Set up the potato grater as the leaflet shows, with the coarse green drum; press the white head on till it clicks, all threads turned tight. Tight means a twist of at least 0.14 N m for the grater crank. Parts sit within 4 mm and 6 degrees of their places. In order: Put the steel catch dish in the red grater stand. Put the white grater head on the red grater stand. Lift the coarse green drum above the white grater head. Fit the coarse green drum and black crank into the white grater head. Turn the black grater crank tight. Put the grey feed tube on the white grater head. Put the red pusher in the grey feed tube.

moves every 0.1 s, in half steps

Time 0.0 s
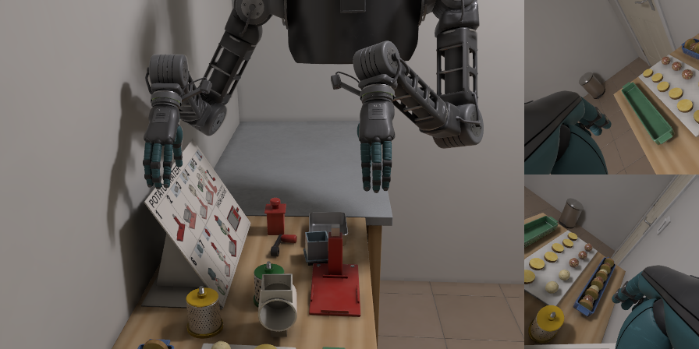C522 R446609529500600500487500401096t515488623i521606624m504606625r487607622e453605631 L546604505500600500513500599096t515512623i521394624m504394625r487393622e611605575

Lt500499500i500501500m500501500r500501500
L499504507500506500500t500489501i500512501m500512500r500512500e516500500
L498512522500516503500i500513501e538502501
L497528544502530507500t500485501i500513501m500512500r500512500e569506511
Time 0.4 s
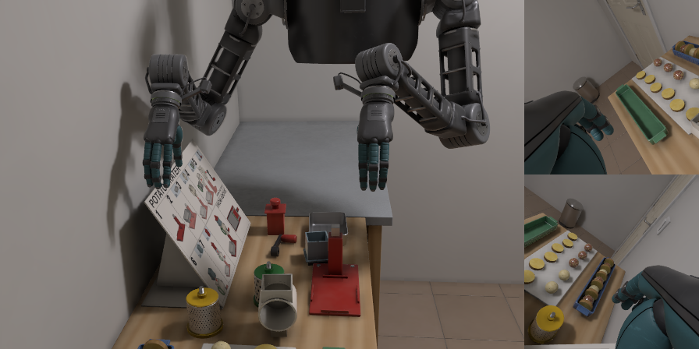C522 R446609529500600500487500401096t515488623i521606624m504606625r487607622e453605631 L545606508498600500522501598081t515502624i521407625m504405625r487404622e615605575

L496544570502546510500t500487500i500512500m500512500r500512500e584514533
L497554591501556511500t500487500i500511500m500512500r500512500e589518559
L498558602500558513500t500488500i500510500m500512500r500512500
L501560608498556514500t500489500i500511500m500512500r500512500
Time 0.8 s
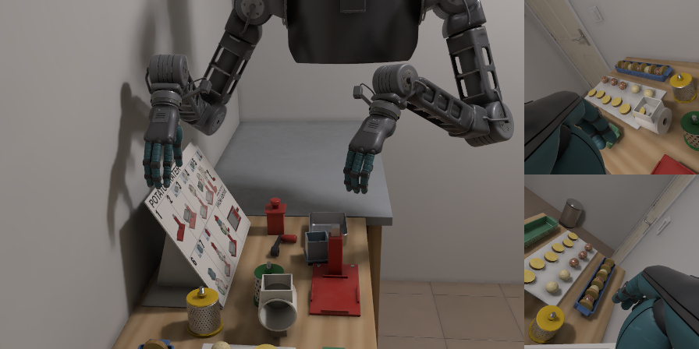C522 R446609529500600500487500401096t515488623i521606624m504606625r487607622e453605631 L545617528491600502558504581052t515486624i521420626m504419625r488419622e633608586

L503560609497554513500t500490500i500512500m500512500r500512500
L504560610498550512500t500491500i500512500m500512500r500512500
L504560608498548512500t500491500i500506500m500505500r500505500
L505560606495548512500t500497500i500504500m500505500r500505500
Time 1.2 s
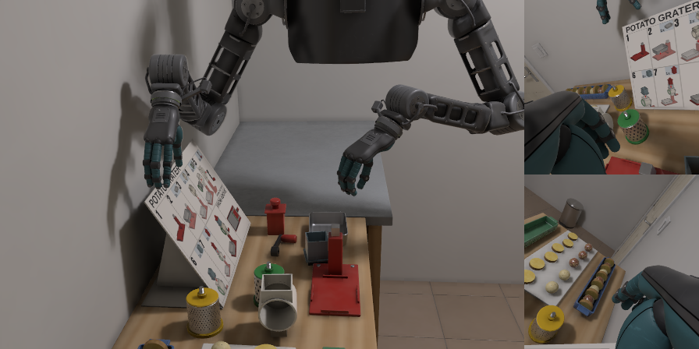C522 R446609529501600500487500401096t515488623i521606624m504606625r487607622e453605631 L545630552483598504583512554029t515475625i521432626m504431625r488431622e651606600

L507560604495546512500t500497500
L508564603495544512500t500496499i500505499m500503499
L509568601494546513500t501484496i500510497m500505498
L509574601491548514500t500499500i500499500m500501500
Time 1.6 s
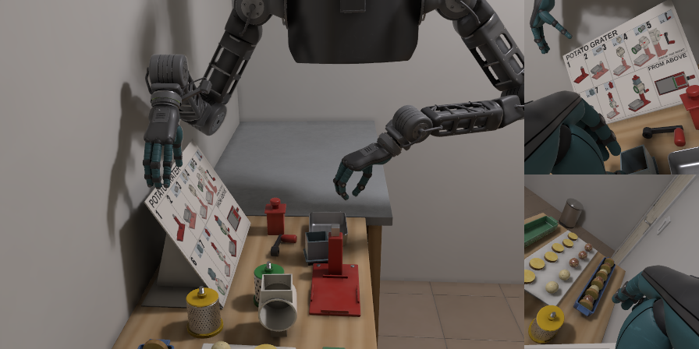C522 R446609529500600500487500401096t515488623i521606624m504606625r487607622e453605631 L546644574476597506595522522013t516466623i521440624m504436624r488433622e665598606

L511578600491548514500i500496501m500499501
L509580596490550515500
L511582587488548514500
L510570566490540509500
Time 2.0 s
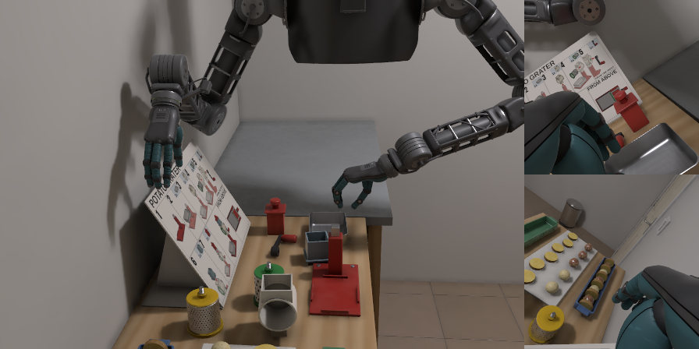C522 R446609529500600500487500401096t515488623i521606624m504606625r487607622e453605631 L548662594469595508594532486023t515472624i521434626m504434625r488433622e669594600

L507550542494528508500
L501528521496516505500
L501512508499508502500
L499502504
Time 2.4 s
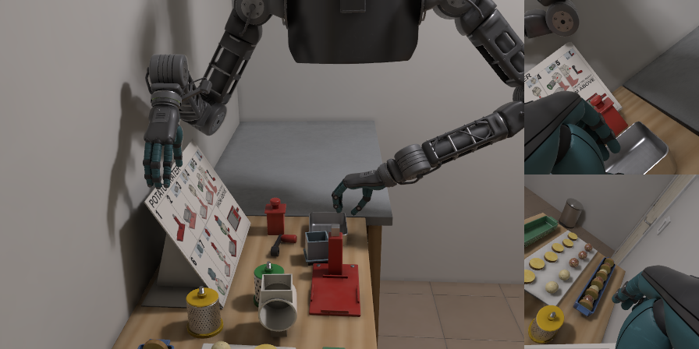C522 R446609529500600500487500401096t515488623i521606624m504606625r487607622e453605631 L549667599467594509591534475023t515472624i521434626m504434625r488433622e667594596

hold
hold
L498502499
L500516497
L499532494
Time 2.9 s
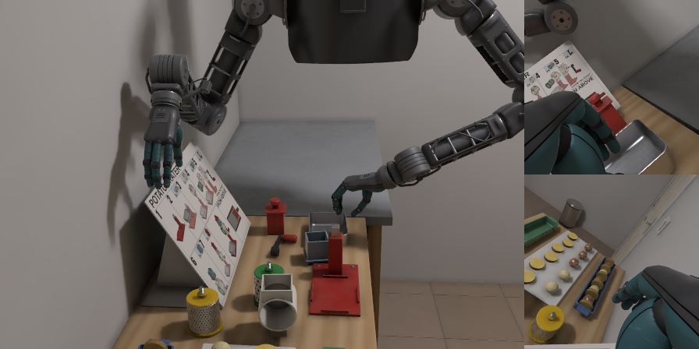C522 R446609529500600500487500401096t515488623i521606624m504606625r487607622e453605631 L549669599467594509591534475023t515472624i521434626m504434625r488433622e667594595

L499548494499500502500
L500554497
L500544500
L500528500
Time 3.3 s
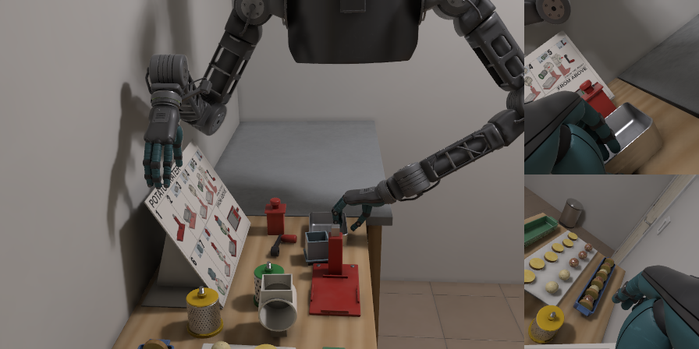C522 R446609529500600500487500401096t515488623i521606624m504606625r487607622e453605631 L548678598467594509590535475023t515472624i521434626m504434625r488433622e663597594

L500514500
hold
hold
Lt500495500i500506500m500505500r500505500
hold
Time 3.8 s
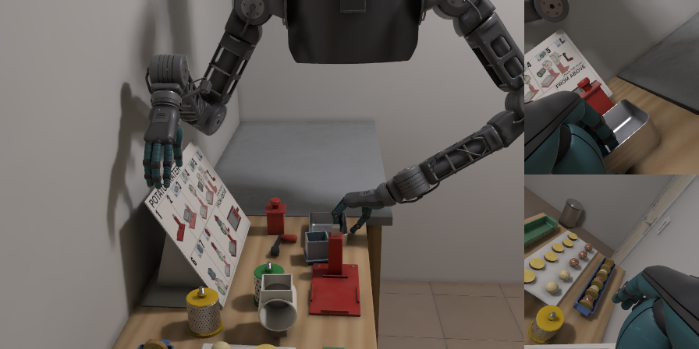C522 R446609529500600500487500401096t515488623i521606624m504606625r487607622e453605631 L548680598467594509590535475019t515470624i521436626m504436626r488436622e662598595

Lt500495500i500506500m500506500r500505500
Lt500496500i500506500m500506500r500505500
Lt500496500i500506500m500505500r500505500
Lt500496500i500506500m500506500r500505500
